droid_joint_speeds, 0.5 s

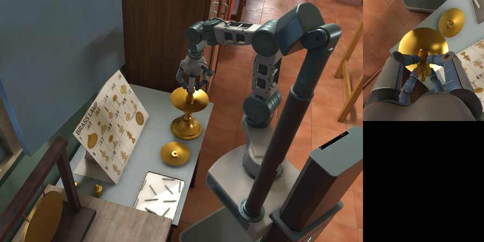R joints 29 -49 1 115 0 63 -30, 501 26 267, 1 0 -100, 64 77 0, 29, tips 0 -24 158, 24 0 158, 0 24 158, -24 0 158. Torso joints 571. Base. Camera -376 748 1217, 55 -43 -72, -56 -83 7

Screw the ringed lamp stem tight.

[0.17, -0.23, 0.08, -0.09, 0.01, 0.01, -2.10, 0.82, 0.000, 0.000, 0.000, 0.000, 0.000, 0.000, 0.000, 0.000, 0.000, 0.000, 0.000, 0.000, 0.000, 0.000, 0.000, 0.000]
